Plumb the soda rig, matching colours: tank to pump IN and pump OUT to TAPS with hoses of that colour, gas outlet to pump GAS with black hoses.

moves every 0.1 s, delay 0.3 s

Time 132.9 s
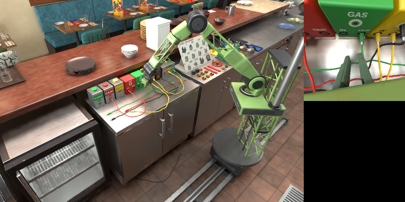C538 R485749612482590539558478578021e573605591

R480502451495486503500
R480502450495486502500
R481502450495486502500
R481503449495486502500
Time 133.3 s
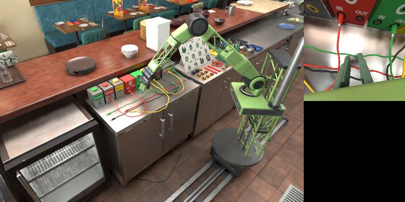C538 R477750590471591528541486590021e573606582

R481503450495486502500
R482503451495486501500
R482501452495486501500
R485501458495488501500
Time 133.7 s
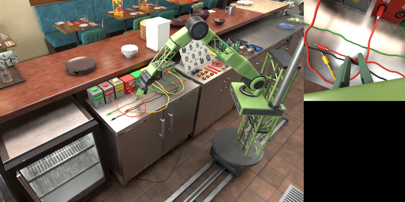C538 R469751569464592515522493597021e571609573

R488502469496491501500
R492501481497495500500
R497500491499498500500
R500500498
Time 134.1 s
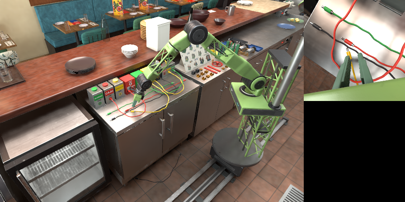C538 R462752550462592502504499600021e569614566

hold
hold
hold
hold
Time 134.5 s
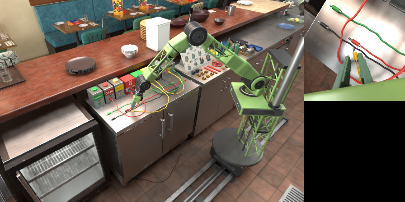C538 R461752546461592500501501600021e568615565

hold
R500511500
R501522499500501500500
R501526499
R501521499500501500500
R500514500
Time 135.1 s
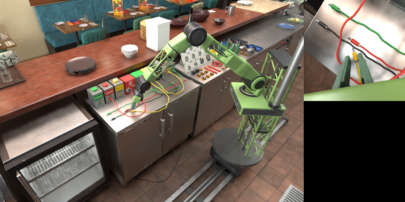C538 R461755547461592500501501600021e568616565

R500510500
hold
hold
R500500500
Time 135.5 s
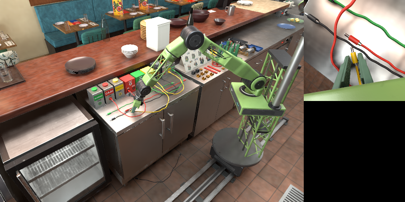C538 R461763546461592500502501600021e564621563

hold
R500500500500500500479
R500501500
hold
hold
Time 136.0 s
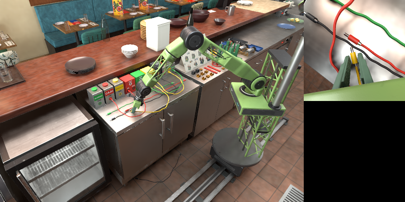C538 R461764546461592500502501600021e564622563

R499487501500501500500
R497474504500503500500
R492468511500509500500
R486474518500515500500
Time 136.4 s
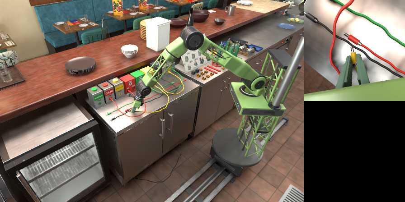C538 R461763546461592500502501600012e564622563

R483481522500519499500
R484486524500520500500
R487492527500520500500
R491497529501519500500
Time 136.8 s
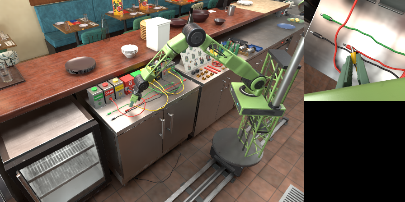C538 R457751552462592506518501598012e566617565

R491500531501519499500
R490504530500520499500
R487506529500520500500
R485506529500519500500
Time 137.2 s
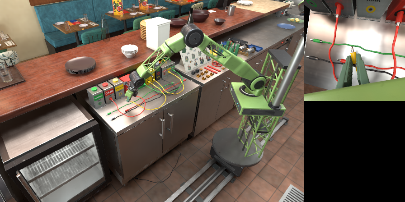C538 R452749563466593517546501589012e564619569

R483508529500517500500
R482510528500513500500
R482511524500508500500
R486509519
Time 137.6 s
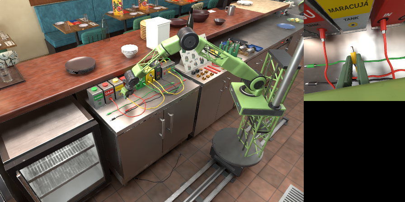C538 R446751576473593525569500572012e559626573

R492505510
hold
hold
hold
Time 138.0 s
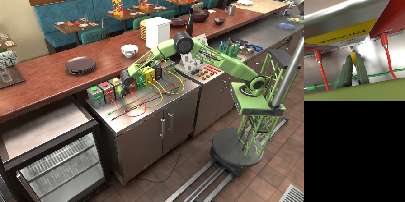C538 R439755585476593528576500565012e553635578

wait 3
R499500502
R497500503501500500500
R495500506
R493500507
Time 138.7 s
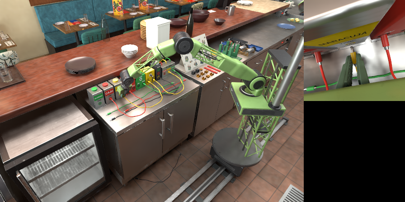C538 R439755585476593528576500565012e552636578

R492499510
R492500511500500501500
R492501512501500502500
R493501513502501502500
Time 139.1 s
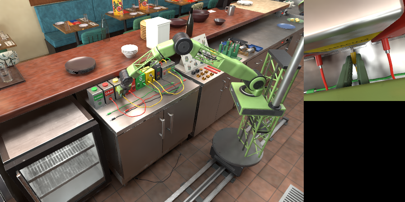C538 R437755587476593529576500565012e551637579

R492501514
R492501514502500502500
R492501514
hold
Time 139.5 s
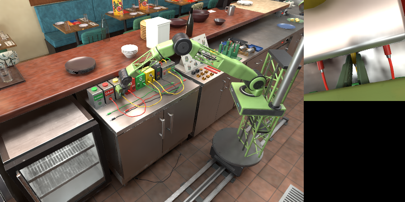C538 R435755590475593529576500565012e551639580

R495501507502501501500
R499501501501500500500
R500501499
R501500499500500500500
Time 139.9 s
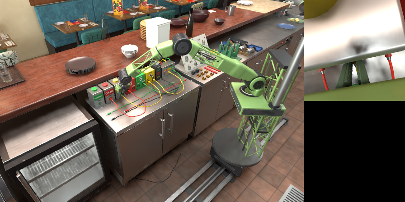C538 R435755590475593528576501565012e550639581

hold
R502500501
hold
hold
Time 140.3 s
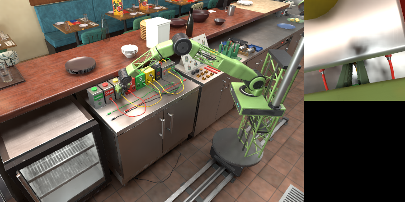C538 R435755590475593528576501565012e551639581

R502500500500501499510
R502500500500501499509
R501500499
hold
hold
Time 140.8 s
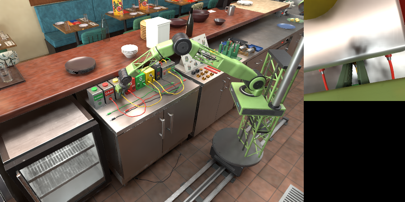C538 R435755590475593528576501565015e551639581

hold
R501494497500499500500
R503482492500497500500
R502478485500492500500
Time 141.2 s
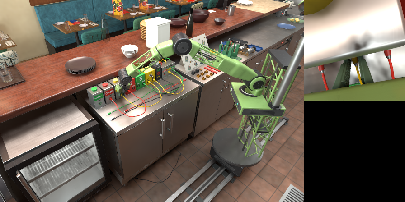C538 R435755590476593528576500565021e551639581

R498485481500486500500
R493496479500482500500
R491500479500481500500
R491501478500480501500
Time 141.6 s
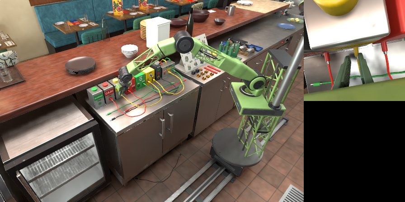C538 R436748585473593526571500571021e553634579

R490503478500480501500
R490502478500480500500
R490502478500480500500
R491503479500480500500
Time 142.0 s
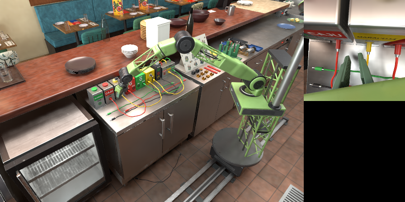C538 R432748576467593518548500588021e554634577

R491503479499480501500
R491503479499480501500
R491502479500480500500
R491502479500480500500
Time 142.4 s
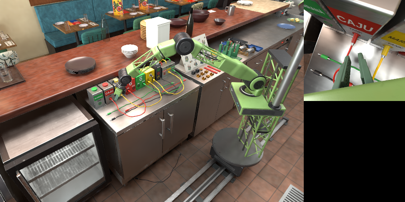C538 R428749567463593508520500598021e553636575

R491502479500480500500
R491502479499481501500
R491503478499480501500
R491503479500480500500
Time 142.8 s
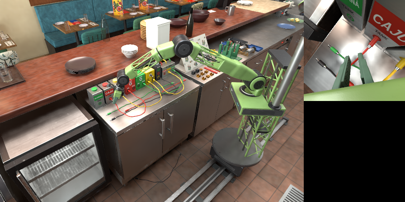C538 R424750558462592496490500600021e551639574

R491502479500480500500
R492503479499481500500
R492502480499481501500
R494502483500484501500
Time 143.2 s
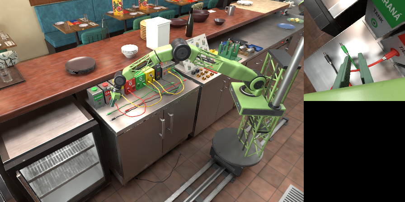C538 R421751549465592485462500593021e548645573

R495502487500488500500
R497500492500493500500
hold
hold
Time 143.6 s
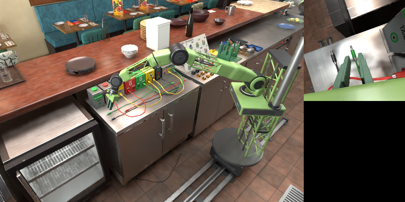C538 R418752541469592477440500580021e545653571

R500500500
hold
hold
hold
hold
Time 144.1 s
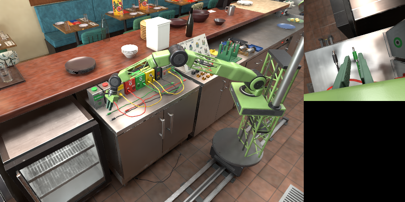C538 R417752539470592475437500578021e544655571

R500511500
R500521500500499500500
R500526499
R500520500
R500514500
R500510500
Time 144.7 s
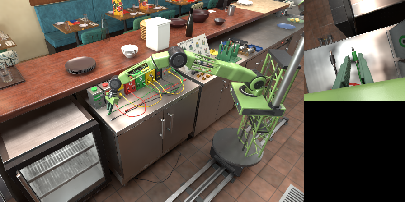C538 R417758539470592475436500577021e543658571

hold
hold
hold
R500501500500500500479
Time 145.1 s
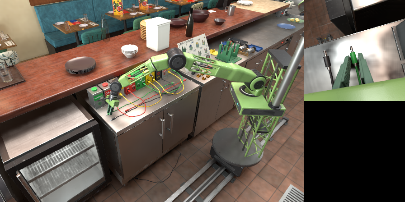C538 R417763539470592475436500577021e542661571

hold
R500501500
hold
hold
hold
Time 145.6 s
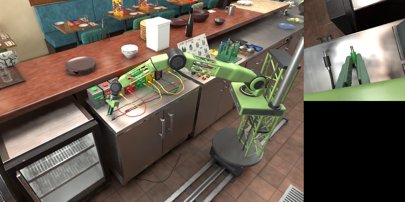C538 R417764539470592475436500577013e542661571

hold
R500486500
R499471500500501500500
R498456499499505499500
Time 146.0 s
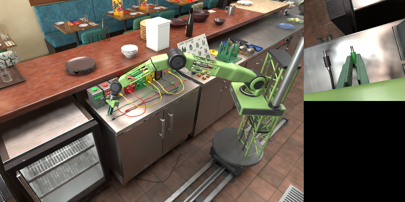C538 R417764539470592475436500577012e542661571

R496452497498510499500
R495446496498513499500
R496443495498515498500
R494444495497516498500
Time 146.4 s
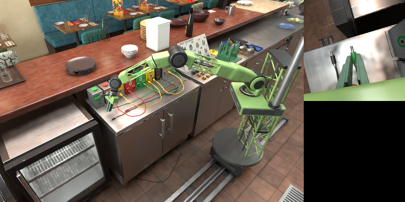C538 R417753539470592475439501579011e544656571

R494444496497516499500
R494444497497516499500
R494444496497516499500
R494445495497516499500
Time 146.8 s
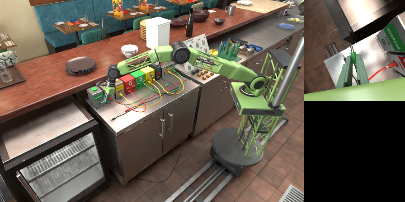C538 R415730537467592479457505590011e547648569

R494446495497517499500
R494453497497518500500
R494463499497518500500
R495479501497519500500
